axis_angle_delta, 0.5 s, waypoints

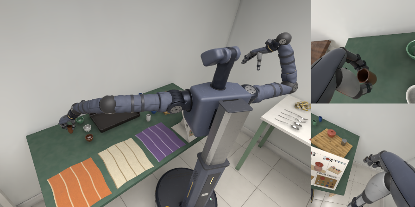R 260 -361 1322, -6 13 -99, 97 25 -3, 96, tips 15 -12 123, 21 106 124, 4 106 125, -13 107 122, -28 104 102. L 322 841 886, 0 0 -100, -38 -92 0, 27, tips 15 -23 124, 24 -65 126, 6 -65 125, -10 -42 57, -22 -41 52. Base. Camera -630 534 1760, 77 -23 -59, -24 -97 7

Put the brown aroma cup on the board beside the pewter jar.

right position: 0.0 -0.1 0.0; thumb: 0.0 0.0 0.0; index: 0.0 0.0 0.0
left position: 1.7 -8.1 6.4; rotation: -0.04 0.00 -1.00 9.0; gripper: 1.2; thumb: 0.1 -1.2 -0.2; index: -0.1 0.7 -0.2; middle: 0.0 0.4 -0.1; ring: 0.0 -0.2 -0.1; little: 0.0 -0.1 -0.1
base: 0.0 0.0 0.0
